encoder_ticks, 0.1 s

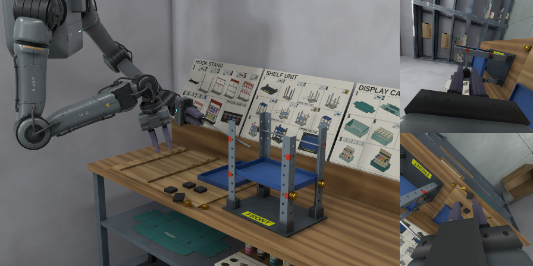R joints -10 10 -23 124 -1 -97 112, 375 -138 226, 25 1 -97, -97 -6 -25, 30. L joints 22 43 -66 99 7 10 130, 491 32 270, 57 -82 -10, -7 8 -99, 19. Torso joints 681. Base. Camera 487 -1771 754, 0 96 -28, 100 -1 -1
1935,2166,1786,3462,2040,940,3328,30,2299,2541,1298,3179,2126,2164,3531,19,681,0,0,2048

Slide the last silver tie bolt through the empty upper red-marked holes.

1935,2165,1787,3462,2040,939,3327,30,2302,2447,1285,3099,2175,2170,3501,0,680,0,0,2048
